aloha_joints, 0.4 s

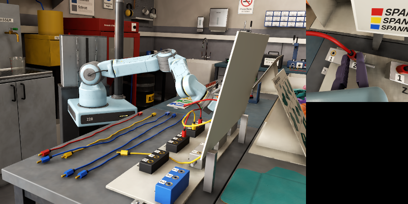R joints -60 76 -74 84 109 87 58, 690 385 95, 46 72 -52, 85 -53 0, 15. Torso joints 523. Camera 1506 -349 393, -87 43 -24, 43 90 4
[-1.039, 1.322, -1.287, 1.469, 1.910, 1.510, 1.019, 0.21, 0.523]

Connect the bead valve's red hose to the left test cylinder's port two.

[-1.038, 1.323, -1.285, 1.467, 1.912, 1.509, 1.017, 0.00, 0.522]
